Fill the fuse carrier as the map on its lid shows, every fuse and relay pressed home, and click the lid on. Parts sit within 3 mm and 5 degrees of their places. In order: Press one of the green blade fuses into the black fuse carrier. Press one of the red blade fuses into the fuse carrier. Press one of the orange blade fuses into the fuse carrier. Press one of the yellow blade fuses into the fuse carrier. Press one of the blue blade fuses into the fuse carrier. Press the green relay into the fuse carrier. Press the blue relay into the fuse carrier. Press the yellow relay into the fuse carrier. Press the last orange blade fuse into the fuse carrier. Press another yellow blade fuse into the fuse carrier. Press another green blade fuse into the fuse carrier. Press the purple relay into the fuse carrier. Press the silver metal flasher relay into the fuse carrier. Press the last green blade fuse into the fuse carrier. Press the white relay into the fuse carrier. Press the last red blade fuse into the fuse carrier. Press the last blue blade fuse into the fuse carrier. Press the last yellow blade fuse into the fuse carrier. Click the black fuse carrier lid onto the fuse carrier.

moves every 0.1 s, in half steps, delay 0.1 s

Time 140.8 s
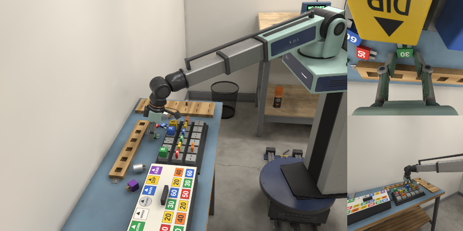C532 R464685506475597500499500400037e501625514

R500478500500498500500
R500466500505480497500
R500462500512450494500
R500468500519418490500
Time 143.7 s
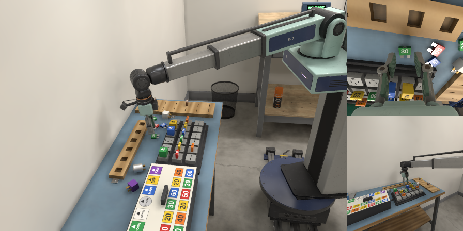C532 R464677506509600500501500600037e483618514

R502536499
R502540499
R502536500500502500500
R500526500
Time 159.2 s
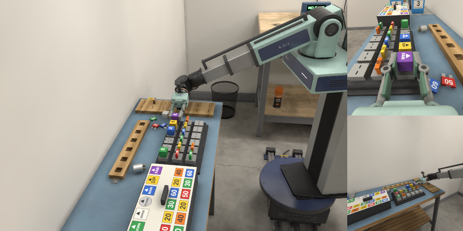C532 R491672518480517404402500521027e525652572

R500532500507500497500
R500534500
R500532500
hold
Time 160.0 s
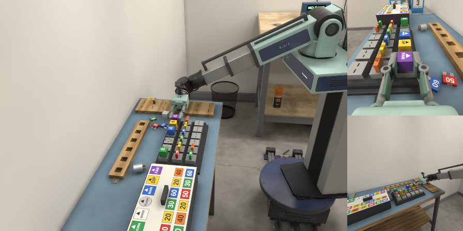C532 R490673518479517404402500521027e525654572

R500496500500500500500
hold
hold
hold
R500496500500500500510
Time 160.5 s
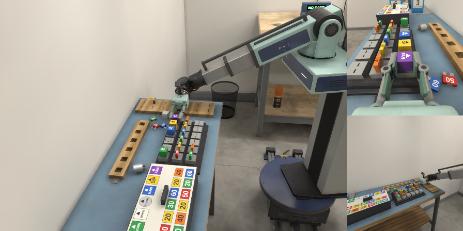C532 R490673518479517404402500521027e525654572

R500496500500500500505
R500486500
R500472500
R500442500500500500503
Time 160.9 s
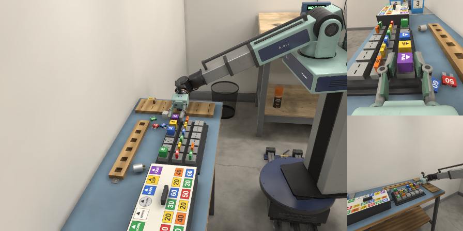C532 R490672518479517404402500521036e525653572

R500420498502500500500
R491416486513494507500
R483426469525486516500
R467444447541474528500
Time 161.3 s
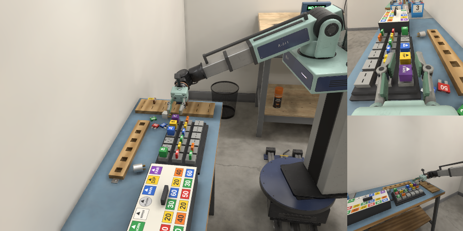C532 R490662517480518404402499521039e526643572

R459460431551464535500
R451472419558454540500
R448482414560448541500
R448488414559444538500
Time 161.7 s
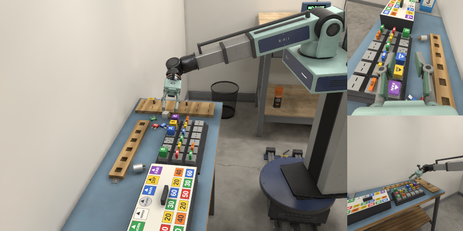C532 R485654508491539409402479501039e514626561

R446494414555440536500
R449498412552436533500
R447502412550430530500
R449506412547428525500
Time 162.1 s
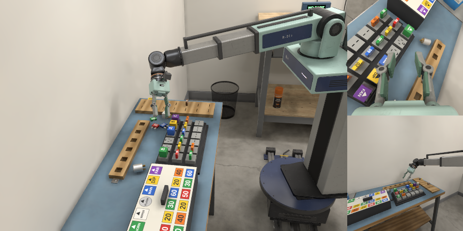C532 R475653492509568428417465456039e493610535

R449510412546424523500
R449516412543422516500
R447522412540420513500
R447528410537420507500
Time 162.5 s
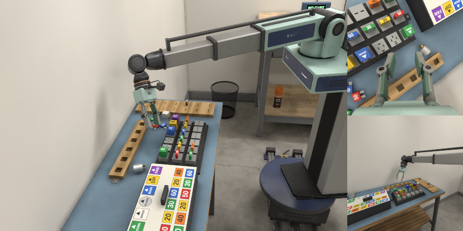C532 R468655478524586455448472419039e475604508

R449536412534418502500
R451550412533420498500
R454562417530422493500
R461572429525436491500
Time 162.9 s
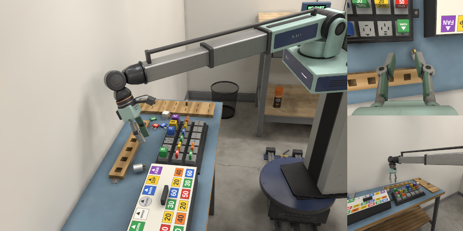C532 R460660465535592482484487402039e463606486

R470578446519450490500
R481570467512468494500
R490554481507482497500
R497532493
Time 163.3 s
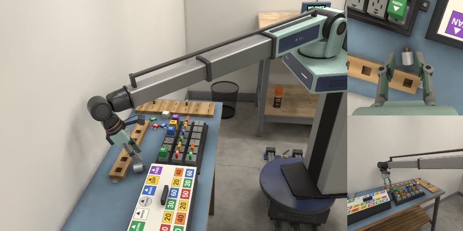C532 R455672455542591507517499401039e453619463

hold
R500506500500500500500
hold
hold
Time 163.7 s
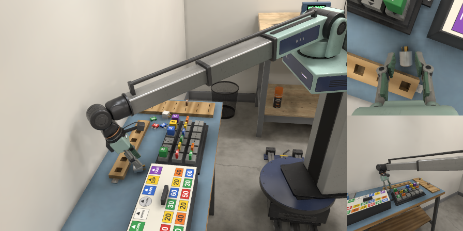C532 R455675455541591508519500402039e453621462

R500506500
R500514498
R500526498500498500500
R500534498
R500536498
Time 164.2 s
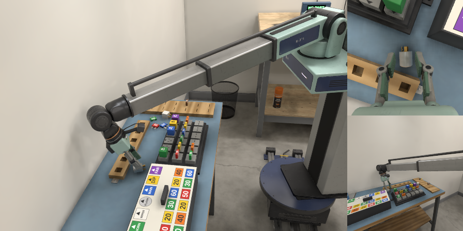C532 R455678454542591508519500402039e453624462

R500534498
R500526498
R500518500
hold
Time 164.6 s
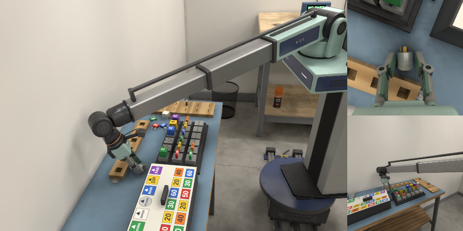C532 R455683454542591509520500402039e453628461

R500504500500500500461
hold
hold
hold
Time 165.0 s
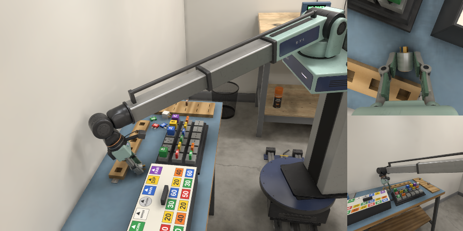C532 R455684454542591509520500402029e453629461

R500498500
R500486500500502502500
R500474500499510504500
R501470496502534511500
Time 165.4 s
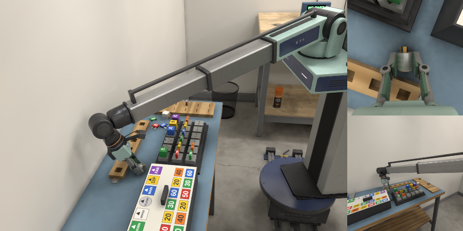C532 R455683454541591508519500402028e453627462

R501474494507564516500
R504484491508592520500
R505488489505608522500
R505492489502616519500
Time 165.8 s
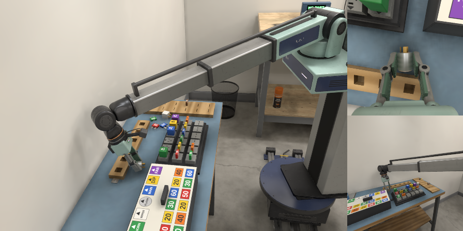C532 R455679453534594498485503401028e459622467

R505494489498620516500
R505498489494622509500
R505500487489624504500
R505502487484622498500
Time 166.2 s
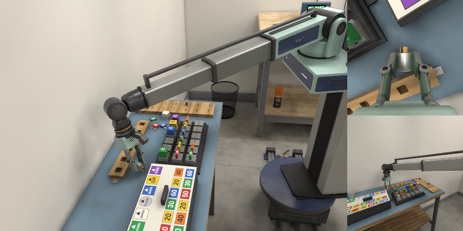C532 R456678451519596479427499431028e469621475

R505506487481618495500
R505510489479606491500
R504516491479588491500
R503524495483558492500
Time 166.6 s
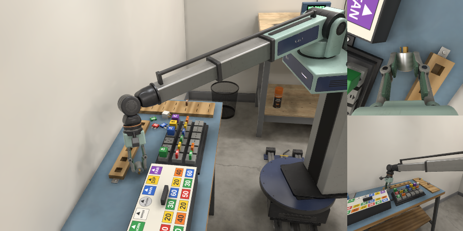C532 R457679449503593463401498488028e478624482

R501530496491532496500
R500524498
R500516500
hold
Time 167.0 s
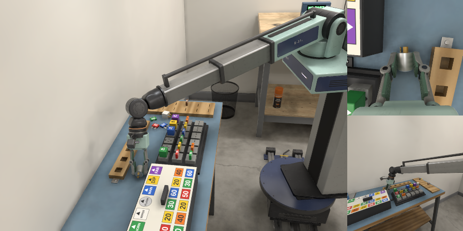C532 R457683449497591458400500508028e481628484

hold
hold
R500500500500500500510
R500500500500500500509
hold
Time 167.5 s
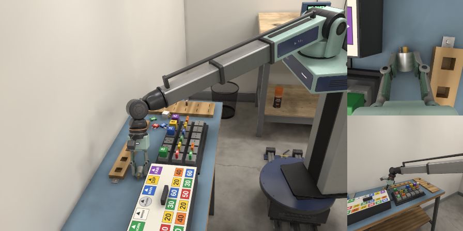C532 R457684449497591458400500508030e481628484

hold
R500498500
R500486500500500502500
R500470500495498503500
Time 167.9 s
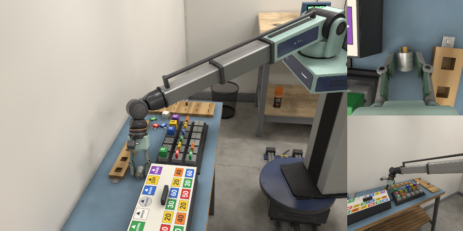C532 R457684449497591458400500508038e481628484

R500456502479498503500
R499450504458496503500
R500458508440496502500
R500470508429496504500
